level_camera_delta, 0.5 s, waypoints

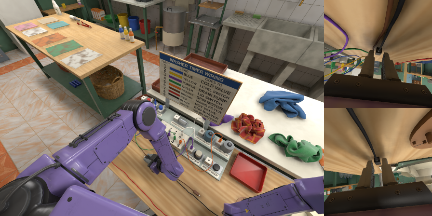R 387 777 -60, 58 68 -45, 61 0 79, 21. L -78 774 294, -62 63 47, -61 0 -79, 21. Base. Camera 800, 0 76 65, 100 0 0

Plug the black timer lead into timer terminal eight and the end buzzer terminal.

R500503499501500500479 L500503500500500500479 B500500500
